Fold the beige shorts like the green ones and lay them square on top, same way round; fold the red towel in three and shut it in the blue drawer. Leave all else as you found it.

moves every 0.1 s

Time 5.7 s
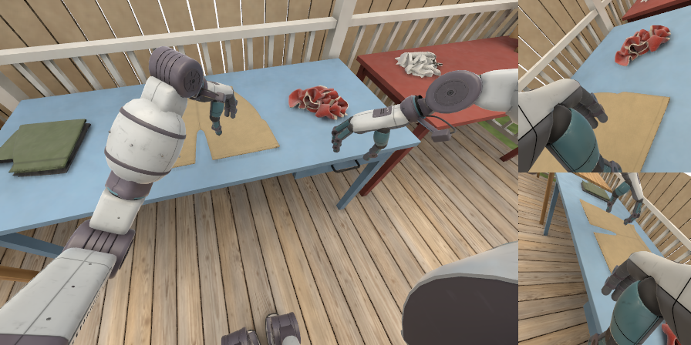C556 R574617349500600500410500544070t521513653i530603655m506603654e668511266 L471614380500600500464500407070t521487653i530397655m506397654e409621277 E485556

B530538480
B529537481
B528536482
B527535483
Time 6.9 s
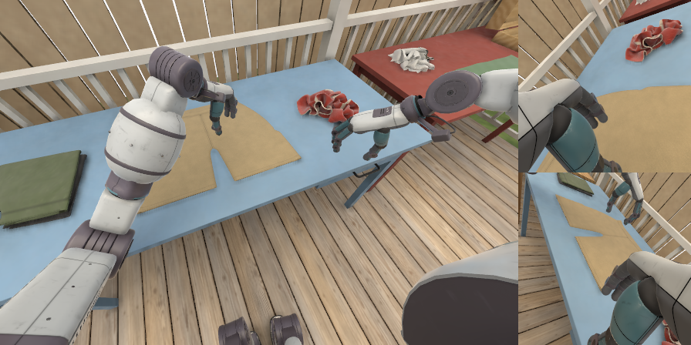C556 R574617348500600500410500544070t521513653i530603655m506603654e668511266 L471614380500600500464500407070t521487653i530397655m506397654e408621278 E485556

B514518491
B512516492
B510514493
B508511495
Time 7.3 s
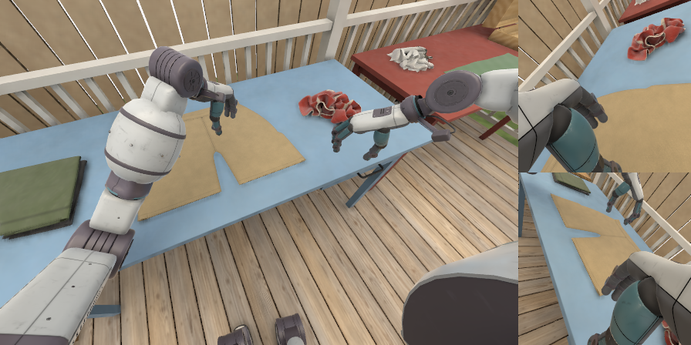C556 R574617348500600500410500544070t521513653i530603655m506603654e667511266 L471614380500600500464500407070t521487653i530397655m506397654e408621278 E485556

B507509496
B505506497
B503504498
hold
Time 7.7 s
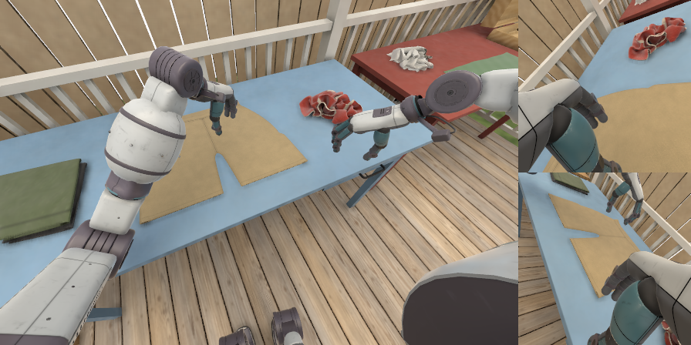C556 R574617348500600500410500544070t521513653i530603655m506603654e667511266 L471614380500600500464500407070t521487653i530397655m506397654e407621278 E485556

hold
hold
E510500
E535499
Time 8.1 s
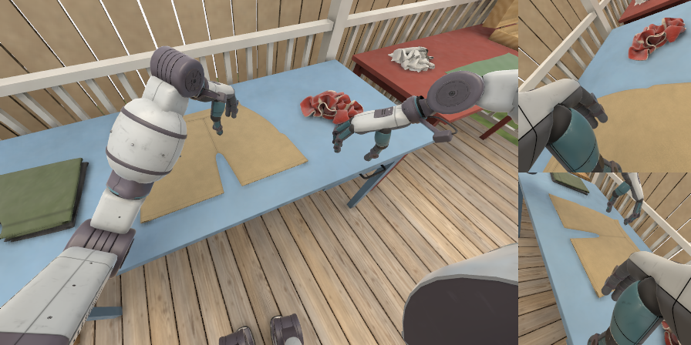C556 R575617348500600500410500544070t521513653i530603655m506603654e666511265 L472614380500600500464500407070t521487653i530397655m506397654e407621279 E486556

E568499
E598498
E614498
E610498
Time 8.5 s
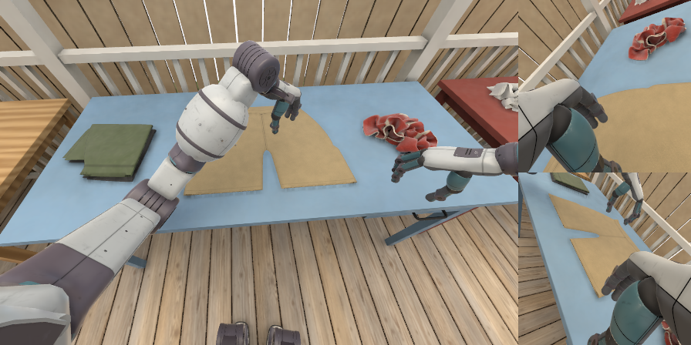C555 R613618310500600500434500575070t521513653i530603655m506603654e666511199 L530614379500600500431500428070t521487653i530397655m506397654e432622311 E508555

E586498
hold
hold
hold
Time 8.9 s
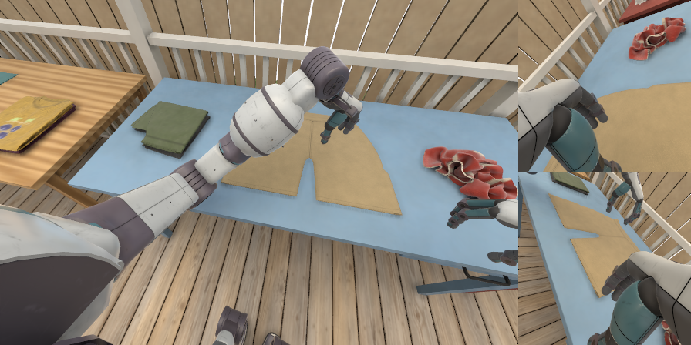C555 R628618282500600500453500588070t521513653i530603655m506603654e654511161 L563614368500600500416500446070t521487653i530397655m506397654e452622324 E522555

hold
hold
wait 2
B503500500
B512501500
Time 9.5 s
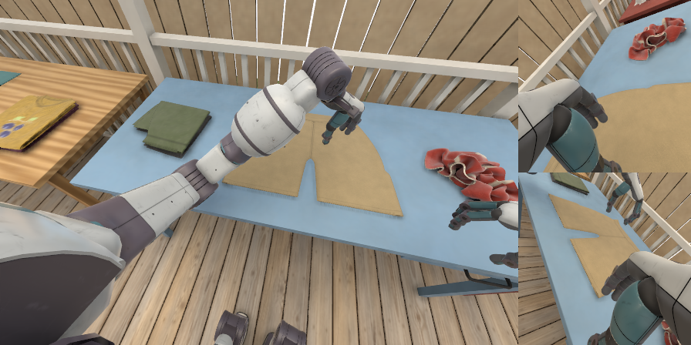C555 R629618282500600501454499589070t521513653i530603655m506603654e654511160 L564614368500600500416500446070t521487653i530397655m506397654e453622325 E522555

B527502500
B542503500
B554504500
B560505500
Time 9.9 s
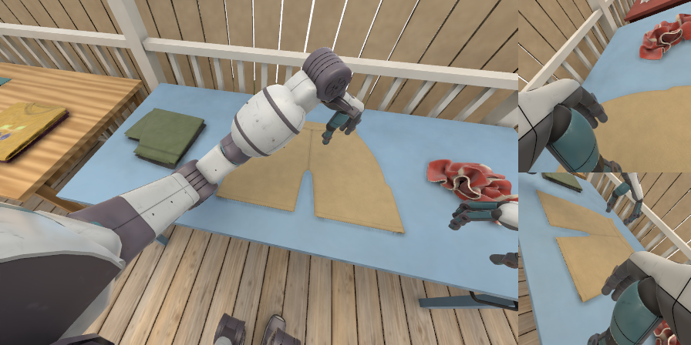C555 R628618282500600501454499589070t521513653i530603655m506603654e653511157 L564614368500600500416500446070t521487653i530397655m506397654e451622322 E522555

B560505499
B554504499
B544503499
B530502500
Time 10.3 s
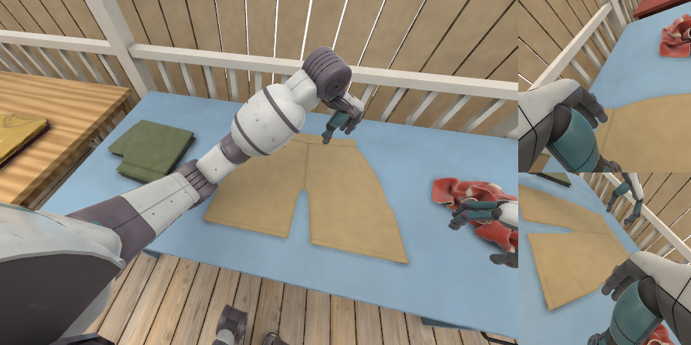C555 R628618281500600500454500589070t521513653i530603655m506603654e653511158 L564614368499600500416499446070t521487653i530397655m506397654e452621322 E522555

B513501500
hold
hold
hold
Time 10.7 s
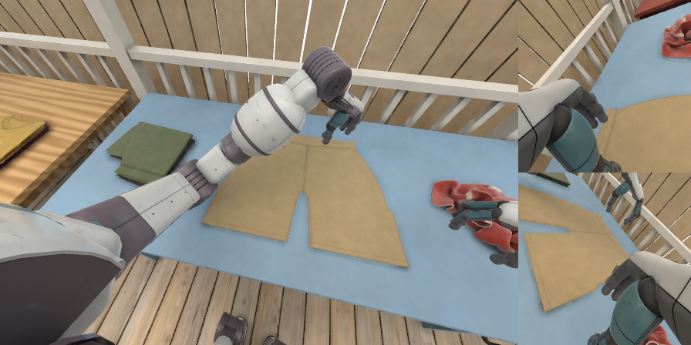C555 R629617282500600501454499589070t521513653i530603655m506603654e654512161 L564613368500600500416500446070t521487653i530397655m506397654e453622326 E522555

hold
hold
hold
hold
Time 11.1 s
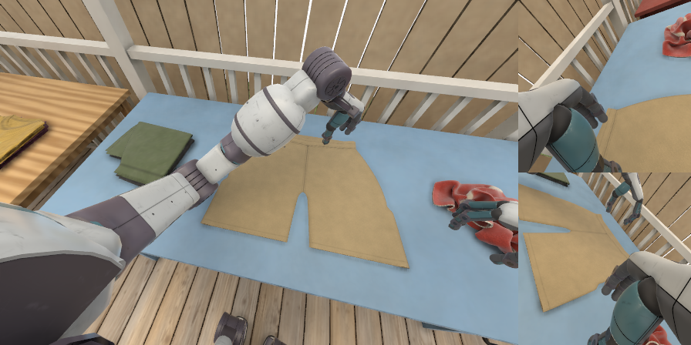C555 R628618281500600500454500589070t521513653i530603655m506603654e653511160 L564614368499600500416500446070t521487653i530397655m506397654e452622324 E522555

hold
hold
hold
R497501501500497500500t500504500i500497500m500497500 L506501505500503500500t500496500i500503500m500503500
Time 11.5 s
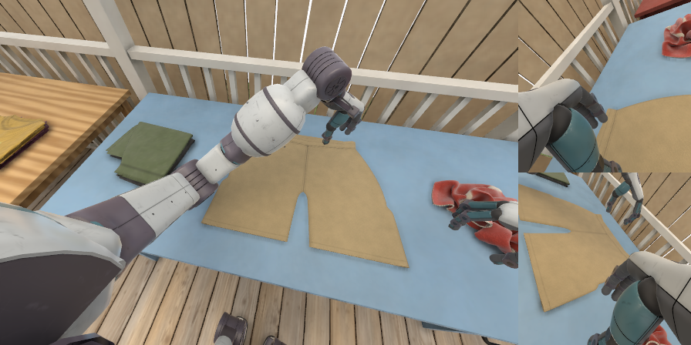C555 R628618281500600500453500589070t521513653i530603655m506603654e654511160 L564614368500600500416500446070t521487653i530397655m506397654e453622325 E522555

R493501501500493500500t500506500i500495500m500495500 L513501510500506500500t500494500i500505500m500505500
R488502502500488500500 L522502515500511500500m500505500
R484504502500485500500t500504500i500495500m500496500 L528506519500515500500t500496500i500505500m500505500
R481508502500483500500t500503500i500498500m500499500 L531510522500517500500t500497500i500502500m500501500
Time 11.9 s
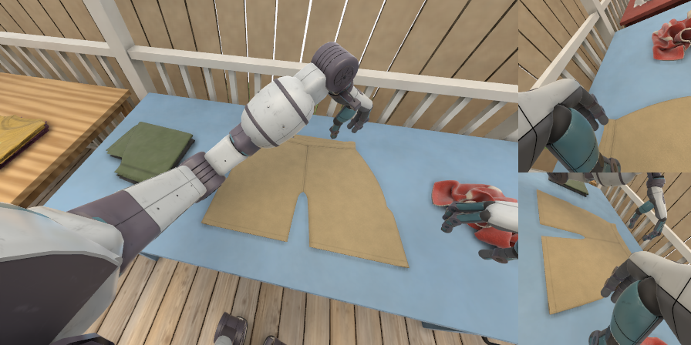C555 R624618282500600501441500581059t521518653i530598655m506598654e656520160 L572615373499600500409499459060t522482653i530402655m506402655e458617328 E522555

R481511502499481500500t501514499i500491499m500496500 L530513523500518499500t501485498i500510499m500505499e515479516
R481514502499480500500t500501500i500499500m500498500 L528516521500518499500t500499500i500501500m500501500e511475518
R482516502500481500500t500508499i500493499m500496500 L525519520500518499500t500493499i500506499m500504499e513478515
R482518502500481500500t499494500i500503500m500500501 L523522518500518499500t499506501i500496501m500499501
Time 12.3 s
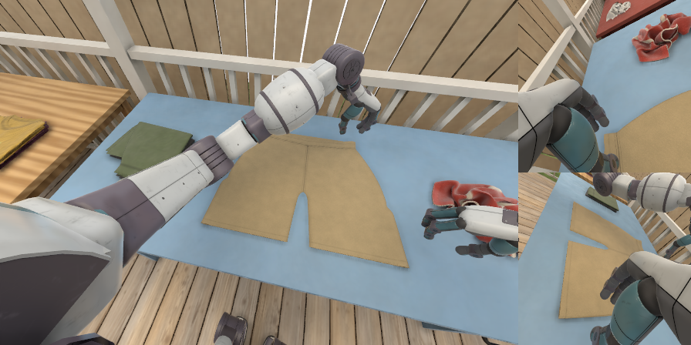C555 R615625283500600501419500559047t522526653i530592654m506595654e657548161 L585622383499600500401499486048t522475653i530408654m506405654e465608334 E522555

R482520502499481500500 L521524516500518499500i500497500
R481522502499481500500t500494501 L520525515501518499500
R482525502499481500500 L517529514501518499500i500499500
R483531502500483500500 L514535512500515499500t500501500
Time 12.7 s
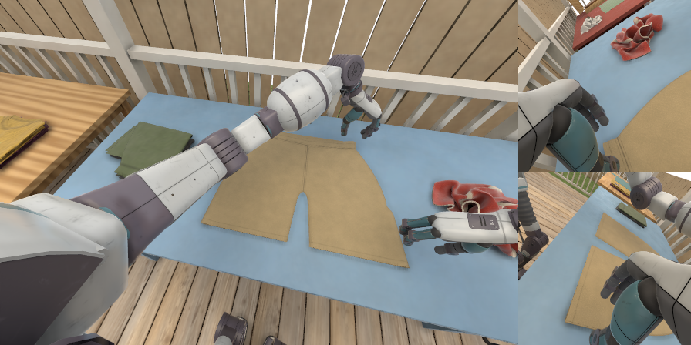C555 R608634284500600500406500535055t521520653i530595654m506596655e654573168 L592634389500600500401500512054t521479653i530404655m506404655e475603336 E522555

R485535502500486500500 L512539509500511500500
R488533501499490500500 L508535506500507500500
R492526501500494500500 L505526504501504500500
R496515500500497500500 L501514502501502499500
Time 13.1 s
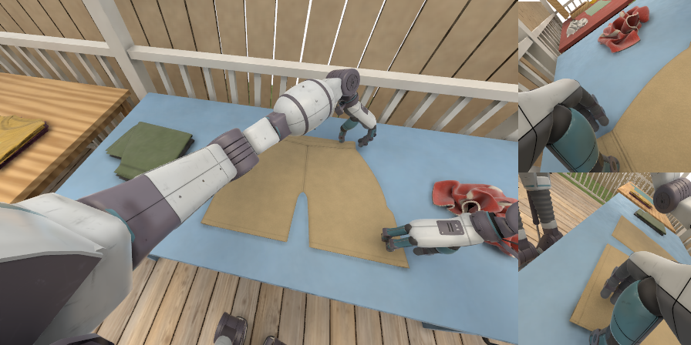C555 R603647284500600500403500522055t521520653i530595654m506596655e650586174 L595647391499600500402499521054t521479653i530404655m506404655e482601334 E522555

L501505500
hold
hold
R500503500 L500503500
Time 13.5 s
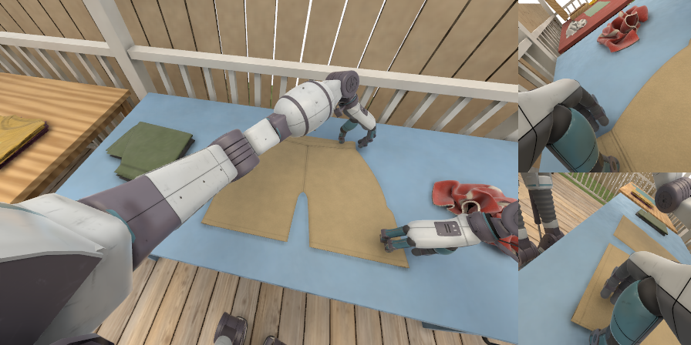C555 R603647284500600500402500522055t521520653i530595654m506596655e650587174 L596647391500600500402500522054t521479653i530404655m506404655e483601334 E522555

R500506500 L500506500
R500508500 L500508500
R500508500 L500508500
R500508500 L500508500
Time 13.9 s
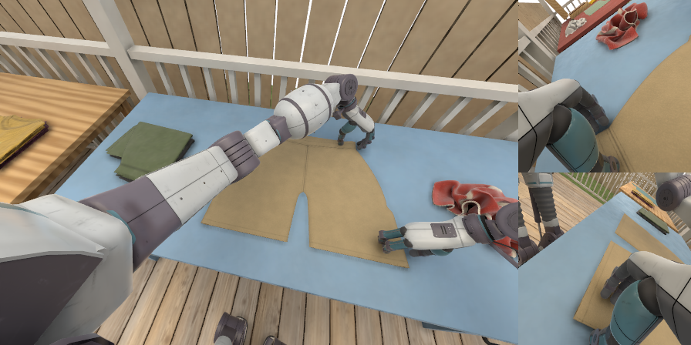C555 R603650284500600500402500522055t521520653i530595654m506596655e650588174 L596650391500600500402500522054t521479653i530404655m506404655e483602333 E522555

R500507500 L500507500
R500504500 L500504500
Rm500501500
hold
Lt501501500
